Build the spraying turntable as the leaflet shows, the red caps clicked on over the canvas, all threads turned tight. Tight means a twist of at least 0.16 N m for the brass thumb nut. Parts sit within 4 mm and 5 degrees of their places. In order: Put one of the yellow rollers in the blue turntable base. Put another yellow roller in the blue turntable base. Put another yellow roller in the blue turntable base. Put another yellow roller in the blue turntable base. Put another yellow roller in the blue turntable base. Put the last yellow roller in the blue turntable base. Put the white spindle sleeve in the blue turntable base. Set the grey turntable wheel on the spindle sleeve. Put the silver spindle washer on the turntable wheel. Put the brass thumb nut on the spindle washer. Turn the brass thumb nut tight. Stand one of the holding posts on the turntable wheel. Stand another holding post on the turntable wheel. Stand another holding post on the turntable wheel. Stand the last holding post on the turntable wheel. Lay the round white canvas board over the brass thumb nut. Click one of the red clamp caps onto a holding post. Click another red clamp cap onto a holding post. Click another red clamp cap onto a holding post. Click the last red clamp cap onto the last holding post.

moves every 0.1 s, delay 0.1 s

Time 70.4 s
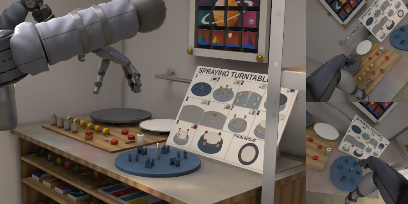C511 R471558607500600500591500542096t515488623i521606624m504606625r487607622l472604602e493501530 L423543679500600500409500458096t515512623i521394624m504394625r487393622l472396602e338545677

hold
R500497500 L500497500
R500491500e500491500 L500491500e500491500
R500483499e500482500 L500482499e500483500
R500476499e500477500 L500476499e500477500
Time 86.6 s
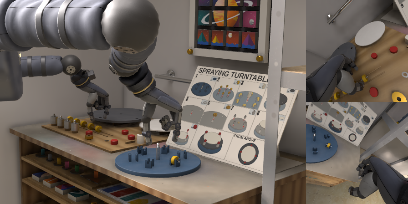C511 R504577544500600500590500544036t515512624i515581625m506544574r490540566l479539560e488506455 L449599698500600500424500435024t515480624i515426625m506456574r490460566l479461560e350549670

hold
L500500500500501500500
hold
hold
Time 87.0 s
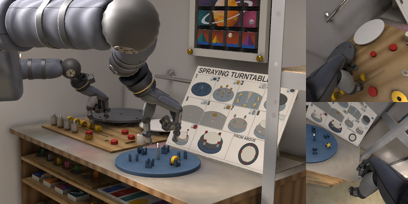C511 R504577544500600500590500544036t515512624i515581625m506544574r490540566l479539560e488506455 L448601698500600500423500436024t515480624i515426625m506456574r490460566l479461560e350550669

L500507498500499500500t500497500i500503500
L499515497i500504500m500500499r500500499
L499517498i500503500m499500500r500501500
L500514500t500497500i500503500m499500500r500500499
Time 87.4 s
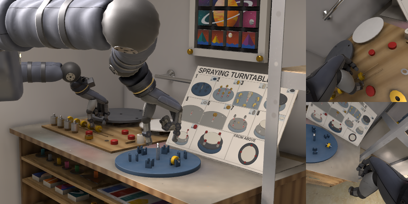C511 R504577544500600500590500544036t515512624i515581625m506544574r490540566l479539560e488506455 L448604698500600500424500435021t515478624i515428625m506456574r490460566l479461560e350552668

L500508500t501493499i501507499m500500498r500500498l500499498
L500503500t500499500i500502500m501500500r500499500l501500500
Lt500502500i500498500r500500501
Lt499499501i499502501l500500501
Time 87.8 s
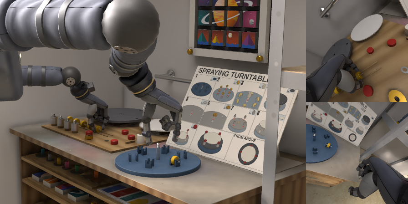C511 R504577544500600500590500544036t515512624i515581625m506544574r490540566l479539560e488506455 L448608698500600500424500435015t516474624i516432625m506457573r490460565l479461559e350554667

Li499504500
Lt500496500i500505500
Lt500494500i500506500
Lt500497499i500504499
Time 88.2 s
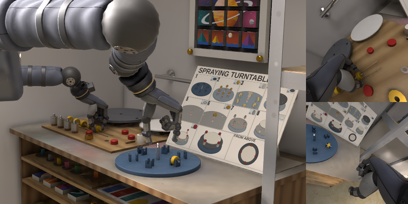C511 R504577544500600500590500544036t515512624i515581625m506544574r490540566l479539560e488506455 L448608698500600500424500435013t515473625i515434626m507457574r490460566l478461560e350554667

Lt500493498i501508498m499500499r500500498l501500499
Lt501489497i502511496m500500497r500500497l501500497
Lt501487497i502511497
L500498500i502511497m500500497r500500497l501500497
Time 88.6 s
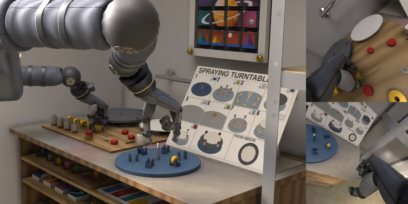C511 R504577544500600500590500544036t515512624i515581625m506544574r490540566l479539560e488506455 L448608698500600500424500435011t515472624i515436625m506457573r490460564l479461558e350554667

L500491500m500500497r500500497
L500482499i501512497m500500497l500500498
L504470494m500500497r500500497l500500498
L509462487
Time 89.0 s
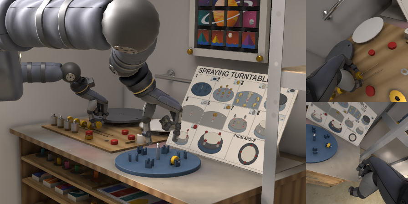C511 R504577544500600500590500544036t515512624i515581625m506544574r490540566l479539560e488506455 L448603697500600500424500435011t515472624i515436626m507456568r490460561l479461555e350552667

L517469475m500500497r500499497l500499498
L525481464
L530491458m500500497l500499498
L531497457m500499498r499499498
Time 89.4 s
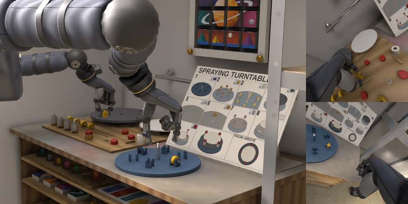C511 R504577544500600500590500544036t515512624i515581625m506544574r490540566l479539560e488506455 L455592687500600500424500435011t515472624i515436626m507456565r490459558l479460553e356551671

L530500456
L530500455
L529500455m500499499r500498499l500499499
L527500454
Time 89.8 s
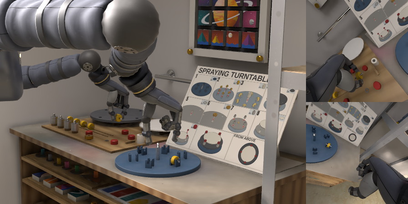C511 R504577544500600500590500544036t515512624i515581625m506544574r490540566l479539560e488506455 L471591666500600500424500435011t515472624i515436626m507455563r490459556l478459552e373561668

L525500453
L524500453
L523500452
L522502452
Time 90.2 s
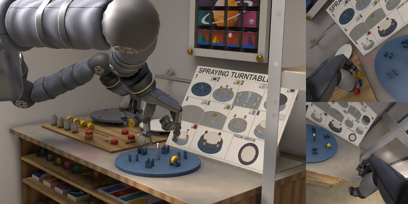C511 R504577544500600500590500544036t515512624i515581625m506544574r490540566l479539560e488506455 L482591645500600500424500435012t515472624i515436626m507455563r490457556l478458551e391571659

L520508456e530510475
L517514462
L510518477
L503518492
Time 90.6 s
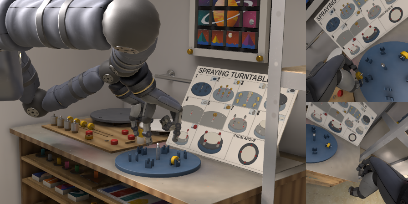C511 R504577544500600500590500544036t515512624i515581625m506544574r490540566l479539560e488506455 L490595627500600500424500435012t515472624i515436626m507455563r490457556l478458551e404576648

L499512499
hold
hold
hold
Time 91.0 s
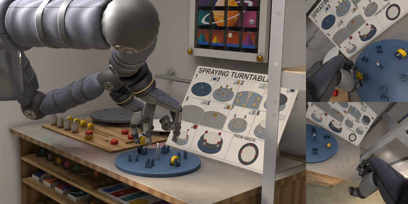C511 R504577544500600500590500544036t515512624i515581625m506544574r490540566l479539560e488506455 L490599626500600500424500435012t515472624i515436626m507455563r490457556l478458551e403578646

L500504501
L500508501
L500510501
L500511500
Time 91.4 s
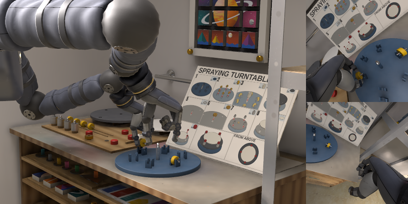C511 R504577544500600500590500544036t515512624i515581625m506544574r490540566l479539560e488506455 L490602626500600500424500435012t515472624i515436626m507455563r490457556l478458551e403578646

L500511500
L500509500
L500505500
hold
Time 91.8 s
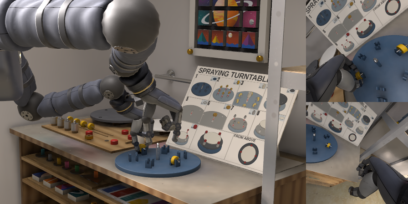C511 R504577544500600500590500544036t515512624i515581625m506544574r490540566l479539560e488506455 L490606626500600500424500435012t515472624i515436626m507455563r490457556l478458551e401579645

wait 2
Lt501494499i501506499
Lt499500500i500501500
Lt500502500i500499500
Lt500503500i500497500
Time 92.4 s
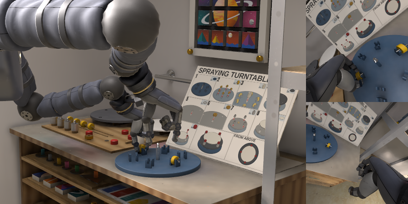C511 R504577544500600500590500544036t515512624i515581625m506544574r490540566l479539560e488506455 L490606626500600500424500435013t515473625i515435626m507455563r490457556l478458551e401579645

Lt500503500i500496500
Lt500506500i500493500m500500502r500501502l500501501
Lt500504500m500501506r500503503l501503503
Lr500502506l501502505
